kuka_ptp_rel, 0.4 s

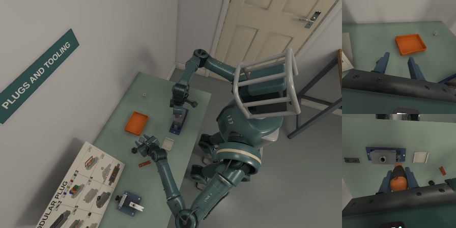R joints 95 16 -81 103 -83 98 -105, 381 5 206, 0 1 -100, -23 97 1, 33. L joints 55 64 -68 117 -135 38 36, 535 196 123, 71 -41 -57, -49 -87 1, 50. Torso joints 383. Base. Camera 257 521 1096, 15 -48 -86, -94 -33 2

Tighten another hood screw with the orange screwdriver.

R: PTP_REL {A1 1.52, A2 0.17, A3 -2.32, A4 0.30, A5 0.69, A6 -1.97, A7 21.96}
R: GRIP(0.0)
L: PTP_REL {A1 0.23, A2 -0.01, A3 0.03, A4 0.00, A5 0.33, A6 0.17, A7 -0.15}
L: GRIP(50.6)
SET_torso({t1 -1.7})
